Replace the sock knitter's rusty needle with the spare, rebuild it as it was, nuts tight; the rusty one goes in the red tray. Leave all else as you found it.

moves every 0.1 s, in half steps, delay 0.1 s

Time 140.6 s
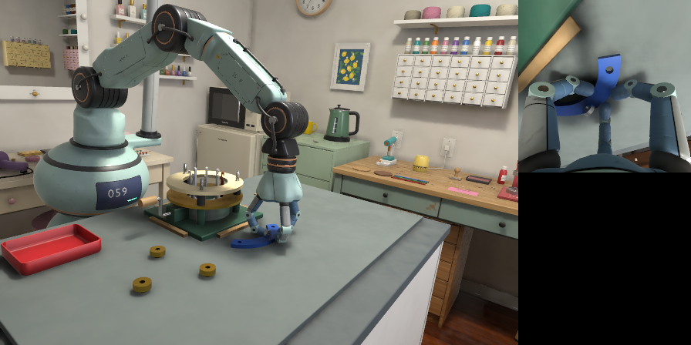C514 R514580427500600497596499472028t500474631i518510630m482511630e452476473

Rt500497502i505503502m495503502
Rm499500500
Rt500498501
Ri502501501
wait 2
R500482500t500492505i514508510m490506509
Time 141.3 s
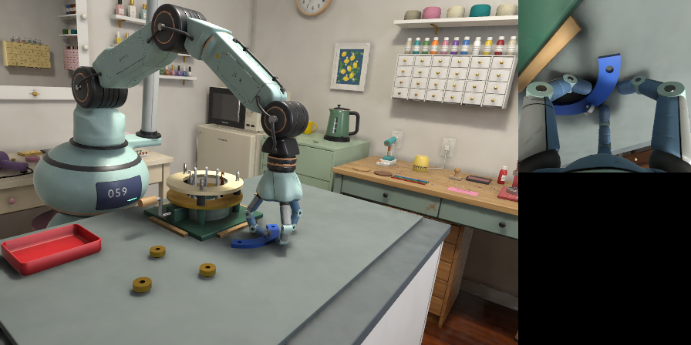C514 R514580427500600497596499472041t500471633i524514632m475514633e452476473

R500462500t500478513i526515515m480512513
R500450500t500468512i528516511m473516511
R500452500502500501500t500469507i529517504m469518505
R500452500t500470502i524514500m475515501
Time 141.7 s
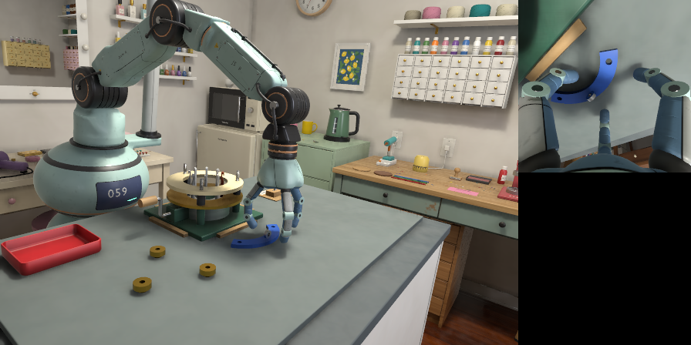C514 R514572427500600497596499472098t500444646i551529647m451528647e450472474

R500452500503500499500t500479499m483510499
R500452500
R501452498502500501500
R501452498t500499500
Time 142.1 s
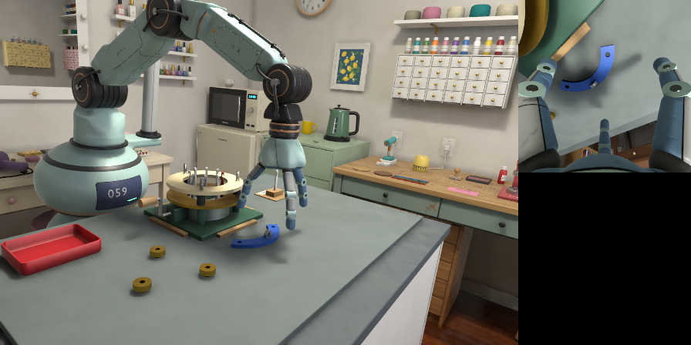C514 R514562427501600498596499472142t500418646i571541646m430541646e448468475

R500454500502500501500
R500454500
R500452500502500501500
R500454500
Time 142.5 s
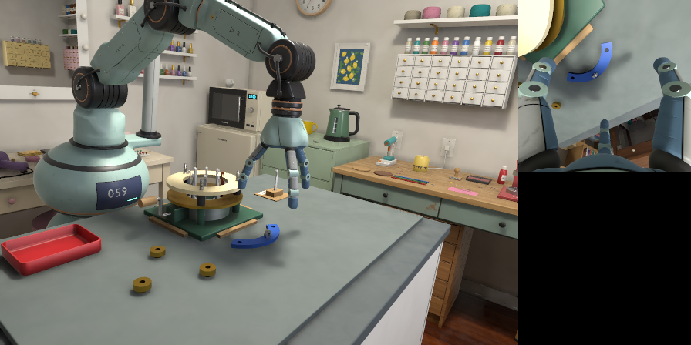C514 R514552427500600499596500472142t500418646i571541646m429541646e447464476

R495454502500496500500
R471464515500482500500
R446476530500468500500
R425486543500460500500
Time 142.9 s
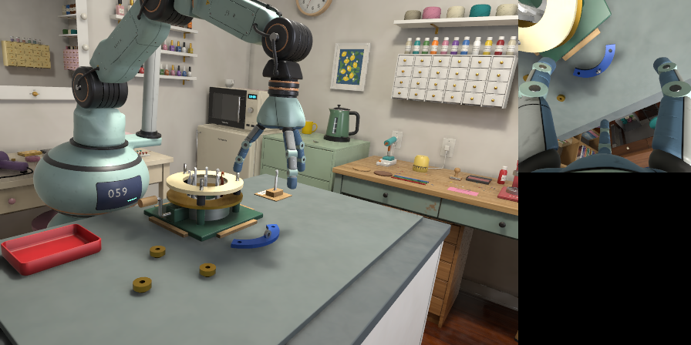C514 R510543429500600499598500481142t500418646i571541646m429541646e443459478

R416496549502460501500
R410500551502458501500
R410502551501458503500
R410504551499458502500
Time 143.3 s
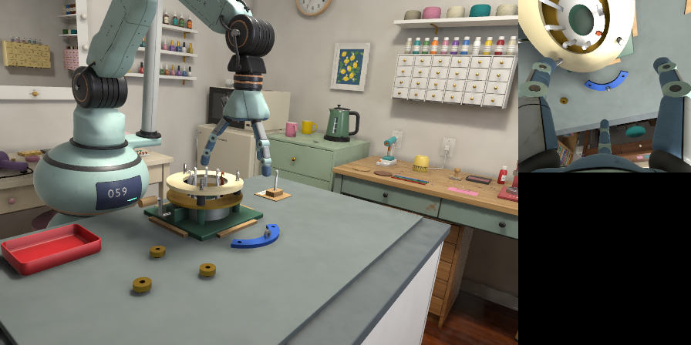C514 R492542440501600500599499512142t500418646i571541646m429541646e431443486

R416506549499460502500
R427506544502460501500
R446504532502464501500
R467502518501476503500
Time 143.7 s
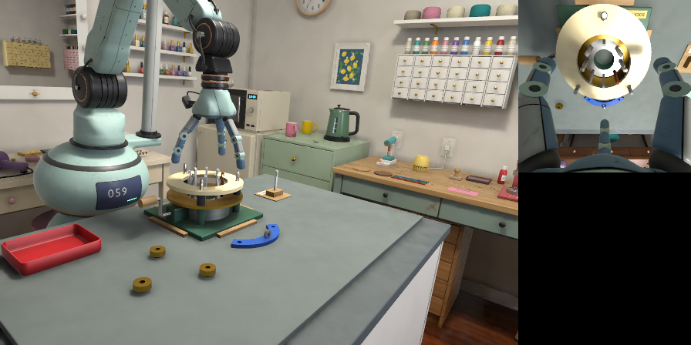C514 R475543449501600500591499541142t500418646i571541646m429541646e419433493

hold
R499502502
hold
R500500500500500500500
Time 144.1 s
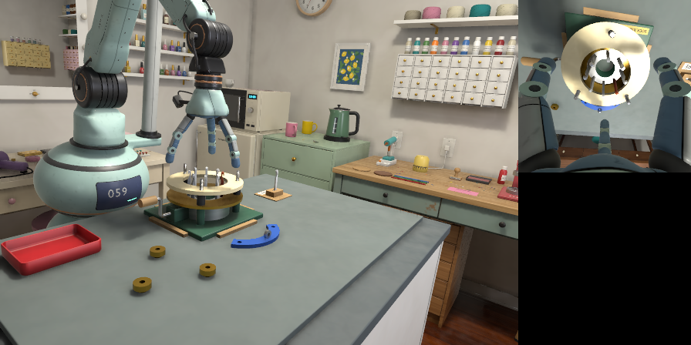C514 R472544451500600500588500547142t500418646i571541646m429541646e417431495

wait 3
Rt500499499i501501499m498501499
Rt500491495i508504496m492505496
Rt500482489i516509490m483509490
Rt500478484i521512485m479512485
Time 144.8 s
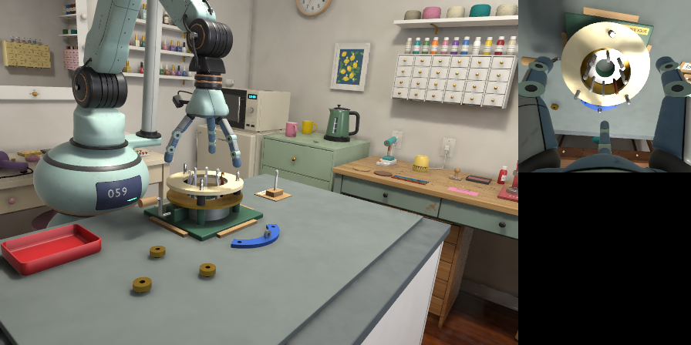C514 R472544451500600500588500547142t500412643i576544644m424544644e417431495

Rt500482486i517510486m483509486
hold
hold
hold
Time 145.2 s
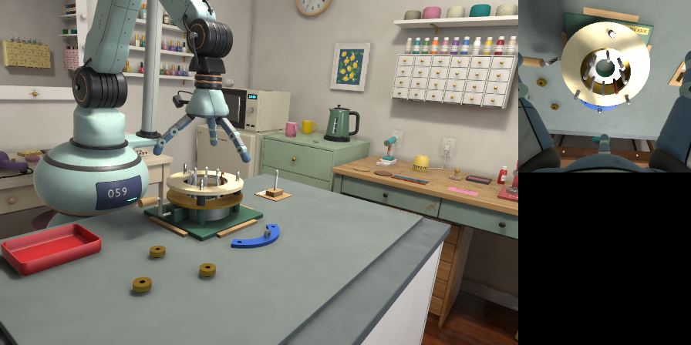C514 R472544451500600500588500547142t500391628i595555630m405554629e417431495

hold
R497514501
R497530501500498500500
R498544499
R500550500
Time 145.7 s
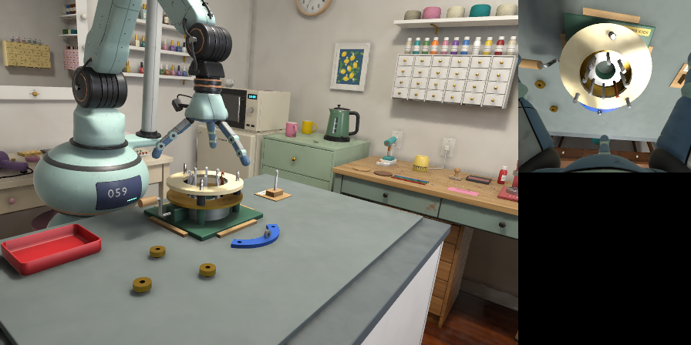C514 R472547451500600500588500548142t500390627i596555629m405554629e418432494

R500556500
R500552500
R500538500
R500524500
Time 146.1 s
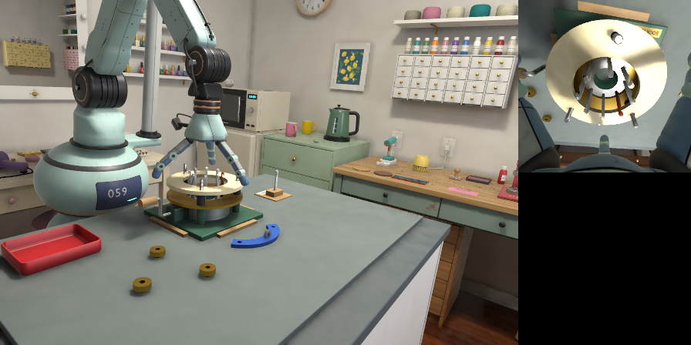C514 R472558451500600500588500548142t500390627i596555629m405554629e423436490

hold
R499504502
hold
R500500500
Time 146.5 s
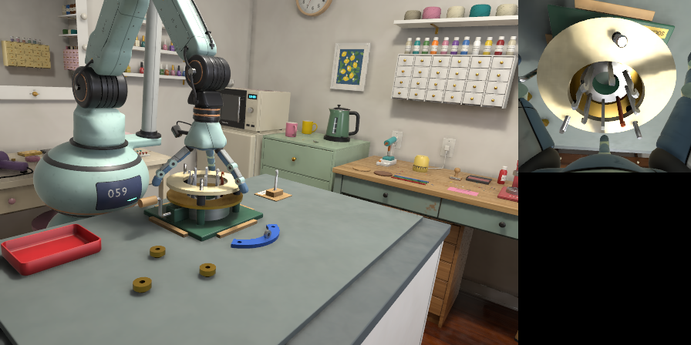C514 R472561451500600500588500548142t500390627i596555629m405554629e424437489

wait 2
R501498498t500513510i488493509m512494509
hold
Rt500512509i490494507m511494508
Rt500513509i492496506m507496506
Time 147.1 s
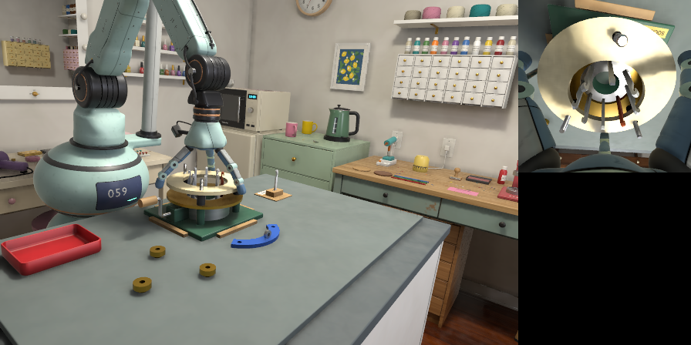C514 R472561451500600500588500548142t500400635i587550635m413550635e424437489

Rt500511508i488493509m512493509
Rt500505503i498499501m507496505
Rt500506502i488492506m514492506
Rt500516505i475485510m526485509
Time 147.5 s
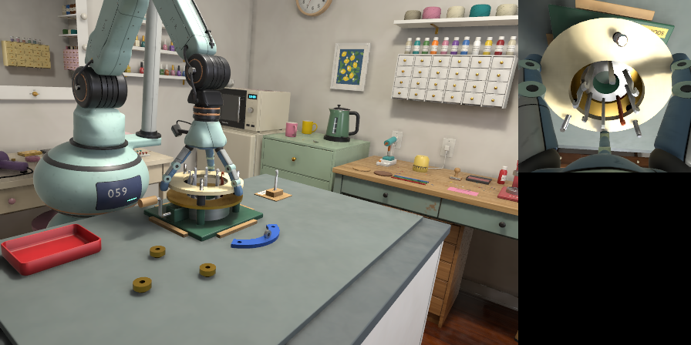C514 R472560451500600500588500548142t500407641i583548639m418548640e424437489

Rt500524507i464480511m535480510
Ri465481511
Ri465481511
Ri466481511m534482510
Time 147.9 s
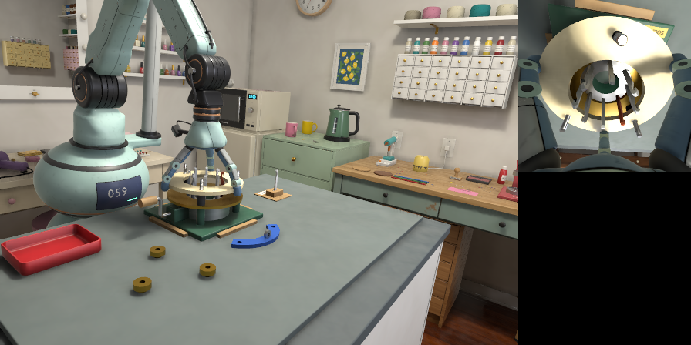C514 R472561451500600500588500548142t500410641i581546639m421545640e424437489

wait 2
R500498500
R500496500
R500494500
hold
R500496500t500523508m534483510
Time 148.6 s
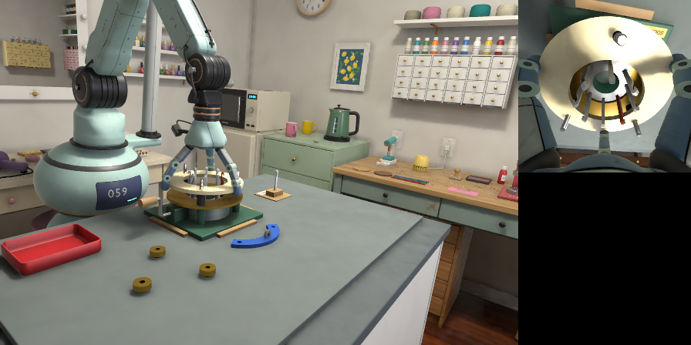C514 R472560451500600500588500548142t500410641i581546639m421545640e424437489

hold
hold
hold
R499492502
R499484502
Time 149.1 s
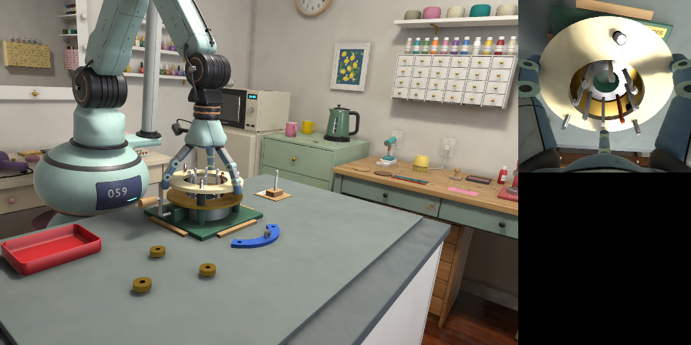C514 R472560451500600500588500548142t500409641i581546639m421545640e424437490

R500476500
R500472500
R500470500i466480511m534484510
R500470500
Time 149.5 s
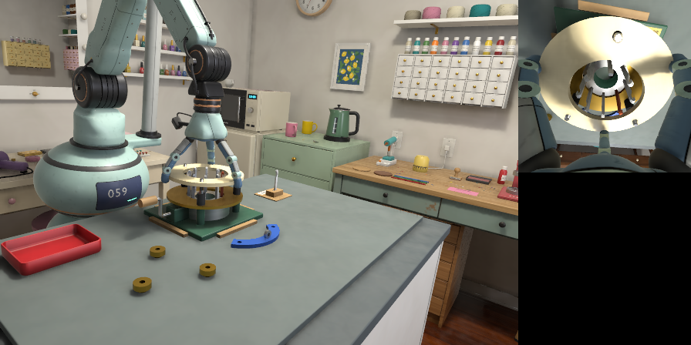C514 R472555451500600500588500548142t500410641i581546639m421545640e421435491

R500468500
R500470496
R498470466
R493474433
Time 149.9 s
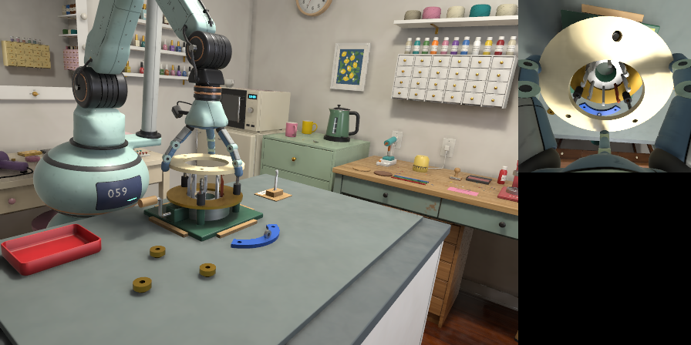C514 R472549451500600500588500548142t500409641i581546639m421546640e419433493

R492476406
R492478397
R491484395
R491488395
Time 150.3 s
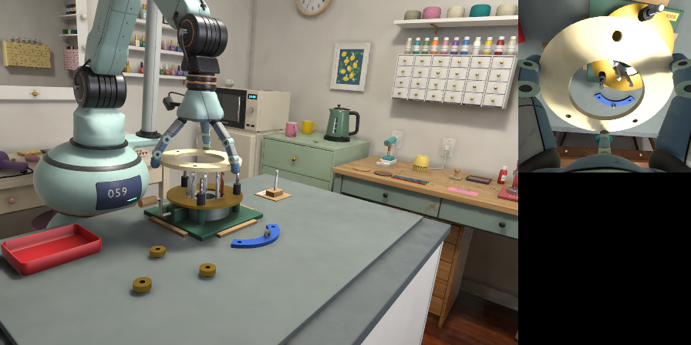C514 R471543433500600500588500548142t500409641i581546639m421546640e419436486

R492498393
R492508393
R494522398
R492536402t501523508i465481511m533485510
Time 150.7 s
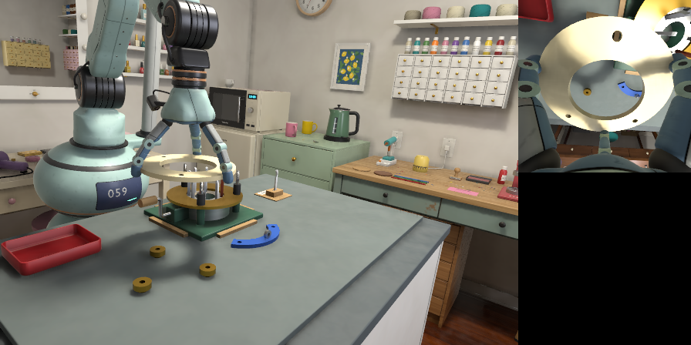C514 R469543410500600501588500548142t500409641i581546639m421546640e422445473

R494556413
R494572427
R496586446
R497592463
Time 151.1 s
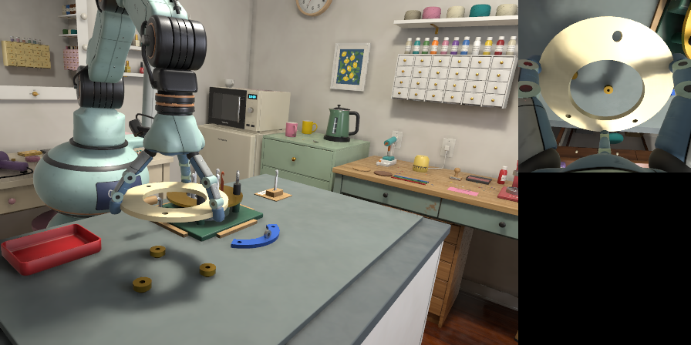C514 R468554391500600501588500548142t500410641i581546639m421546640e425460459

R500582480t501523508
R501568494t501523508
R501546498t501523508
R500532500t501523508
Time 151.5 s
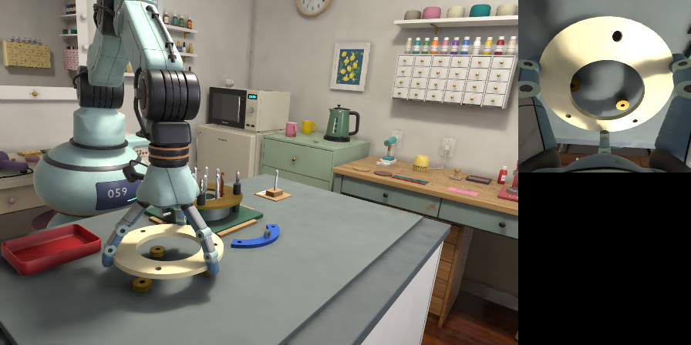C514 R467572385500600501588500548142t500410641i581546639m421546640e427472452

R499520502t501523507
R499512502t501523507i464480511
R500506500t501523508
R500504500t501523508
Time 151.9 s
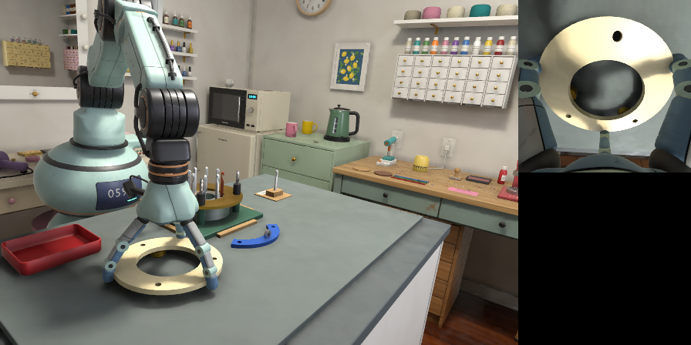C514 R467577385500600500588500548142t500410641i581546639m421546640e428474451

Rt502523507
Rt502523507
Rt502523507
Rt502523507
R500502500t501517506i473485510m524489509
Rt501505503i491495505m508496504
R500500500t500499499i501500499m499500499
Rt500497498i502501498m498501498
Rt500496497i504502497m496502497
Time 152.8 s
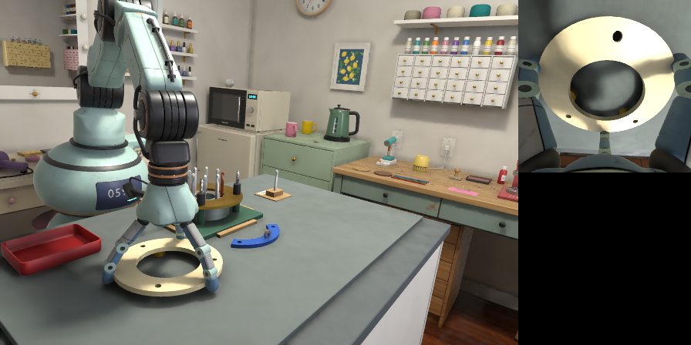C514 R467577385500600500588500548142t500408640i583547638m419547639e428475451

Rt500483486i513508491m485509489
R502496501i512508491
R502484501t500490492i507504494m491505493
R500472500
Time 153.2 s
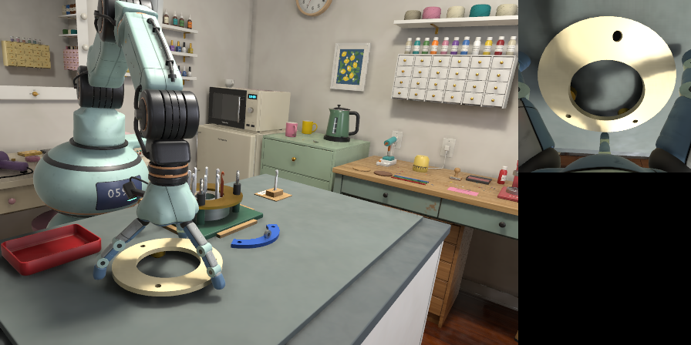C514 R467577385500600500588500548142t500394629i595554630m407554631e428474451

R498466499
R500468500
R500480500i501501499
hold
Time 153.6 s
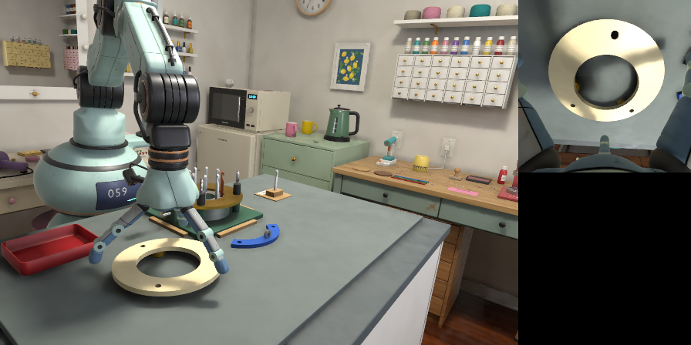C514 R467571385500600500588500548142t500392627i595554629m405555629e427471452

hold
hold
R500490500t500513511i488493509m512493509
R500480500500502500500
R500472500500508500500t500512510i489494508m511494508
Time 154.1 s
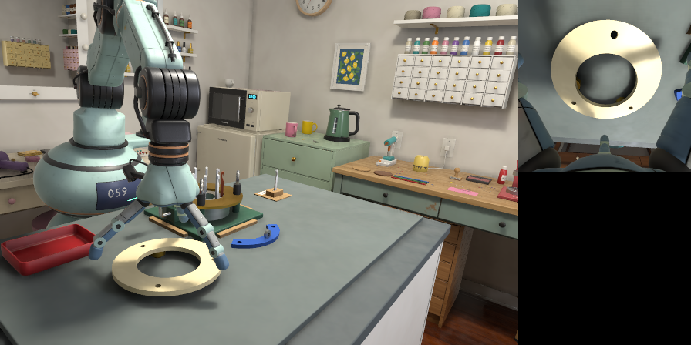C514 R467569385500600500588500548142t500395630i593553631m407554631e427470453

R501468503500516500500t500512508i492496506m508495506
R502458505500520500500t500511507i488493508m512493508
R501452507500520500500t500510506i489494508m511494508
R501452512500520500500t500508504i489494506m510494506
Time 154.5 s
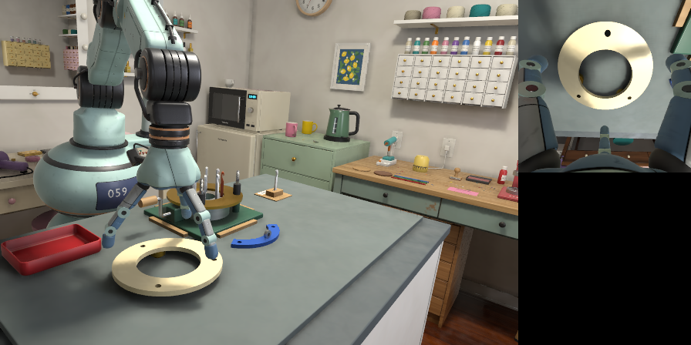C514 R468562386500600500592500539142t500412643i579546641m421546641e426467455

R501452516500520500500t500507502i490494503m509495503
R503454523502522501500t500506500i490494501m510494501
R503456528502522501500t500505500i490494500m510494500
R505460533500520500500t500505500i490494500m510494500
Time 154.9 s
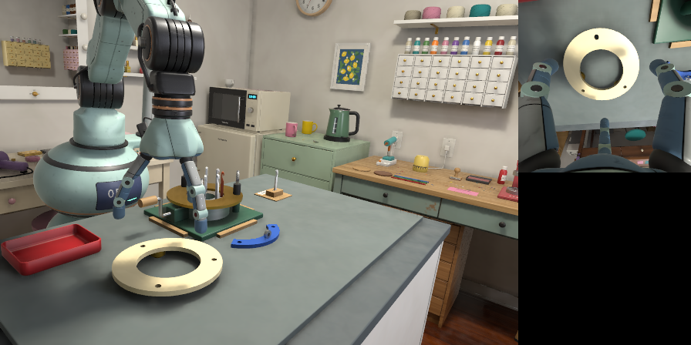C514 R468552389500600500597500524137t500422647i565538647m434538647e425460459

R505464537500520500500t500509500i490494500m510494500
R505468542500520500500t500509500i490494500m510494500
R504472544502520501500t500509500i490494500m510494500
R505476546502520501500t500508500i490494500m510494500
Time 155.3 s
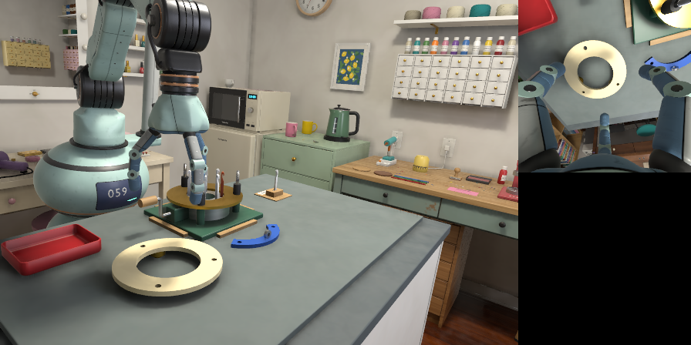C514 R469544397500600499600500509110t500432647i553530647m447530647e423452465

R507482547501520498500t500508500i490494500m510494500
R506486549501520498500t500509500i490494500m510494500
R505490551502520501500t500509500i490494500m510494500
R507494552502520501500t500509500i489494500m511494500
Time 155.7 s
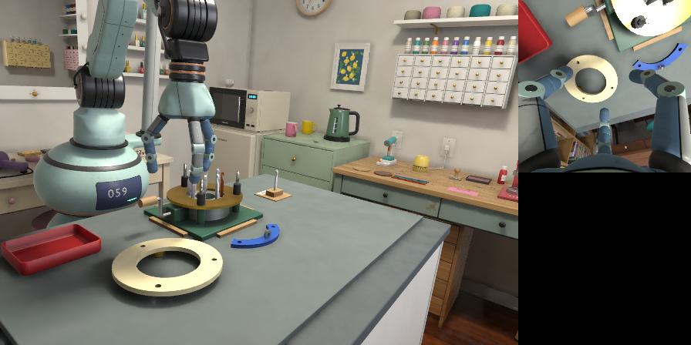C514 R470539407500600500600499494085t500443647i540523647m459523647e422445473

R507496552500520500500t500509500i489494500m511494500
R506500549500520500500t500511500i489494500m511494500
R506504549502520501500t500512500i495497500m506496500
R506508549502520501500t500512500i495497500m505497500
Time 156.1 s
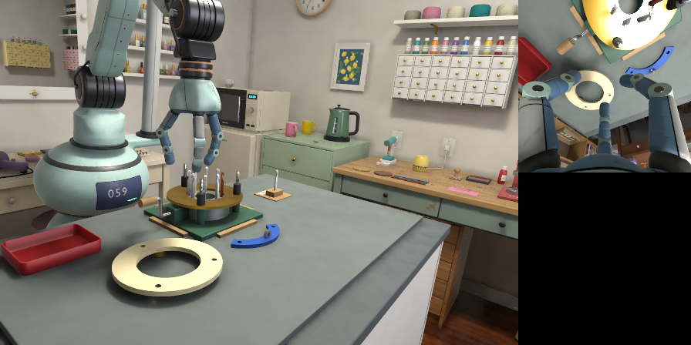C514 R471539419500600499598500478057t500455647i528516647m472516647e421440479

R505510546500520500500t500513500i496498500m504498500
R505514542500520500500t500504499i498499499m503499499
R505516533501520498500t500510496i486492494m514492494
R503518523501520498500t500505500i499500500m501500500
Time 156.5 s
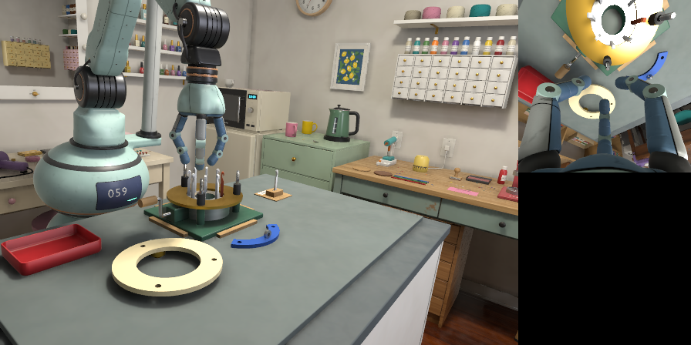C514 R472541429500600499593500464039t500469647i523513647m477513647e420437484

R501518516502518501500t500509498i491495496m509495496
R500512509502512501500t500517494i482489490m518490490
Rt500499501i505503502m495503502
R500500500
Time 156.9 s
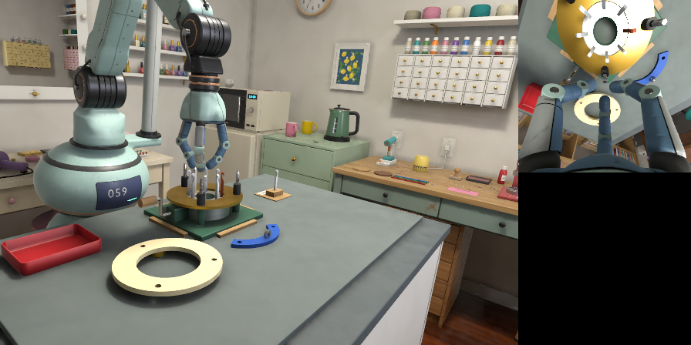C514 R473544433500600500588500452013t500481643i511506641m490506641e421437485

R500500500
hold
hold
hold
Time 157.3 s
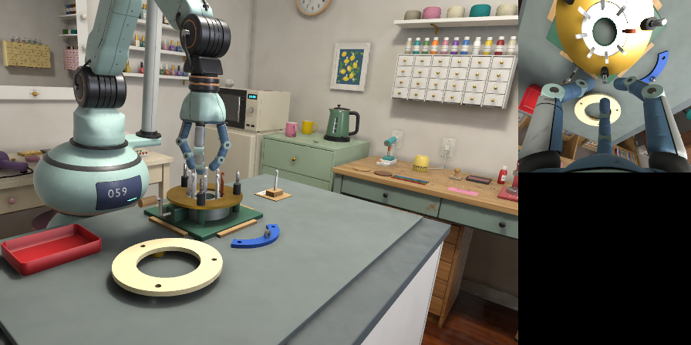C514 R473544433500600500588500452033t500475646i521512646m479512646e421437485

R500522500
R502544501
R502552501
R500550500
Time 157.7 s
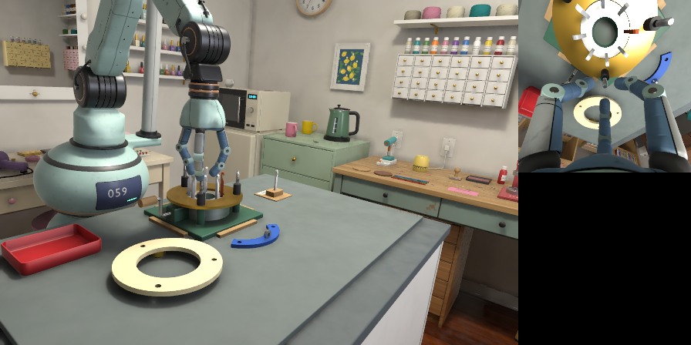C514 R473549433500600501588500452034t500475646i522513646m478513647e422439484

R500548500
R500544500
R500532500
R500516500
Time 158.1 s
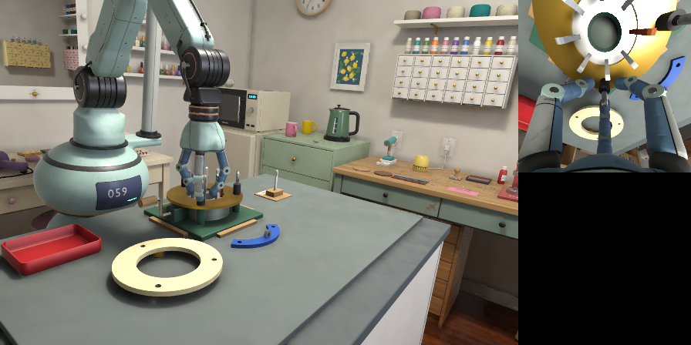C514 R473560433500600501588500452034t500475646i522513646m478513647e426442480

hold
hold
hold
Rt500512500i490494500m510494500
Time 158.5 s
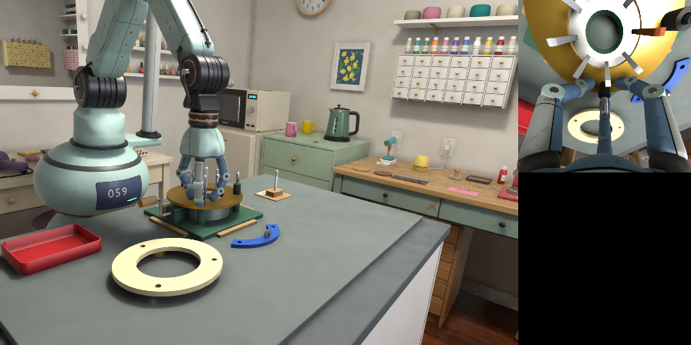C514 R473562433500600500588500452034t500475646i522513646m478513647e426443480

hold
hold
hold
Rt500503499m503498499
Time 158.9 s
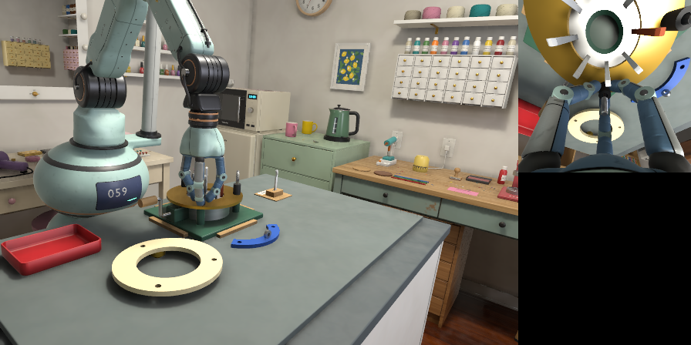C514 R473561433500600500588500452014t500485647i513508647m487508647e426443480

Rt500504499i496497499m505497498
Rt500506499i495496499m506496498
Rt500506498i493495498m507495497
Rt500507498i492495497m508494497
Rt500507496i492495495m509494496
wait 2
R500480500
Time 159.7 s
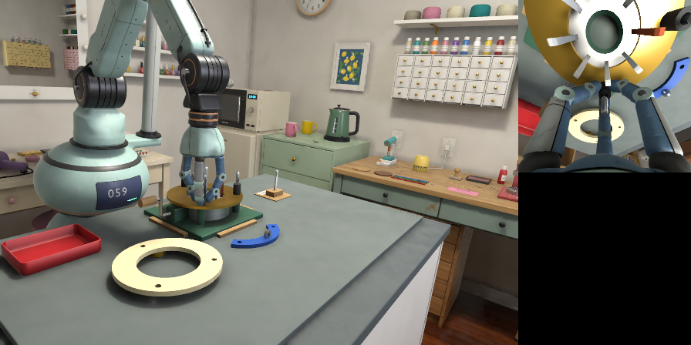C514 R473561433500600500588500452012t500486647i513507647m487507648e426443480

R500458500
R500446500
R500448500
R500448500
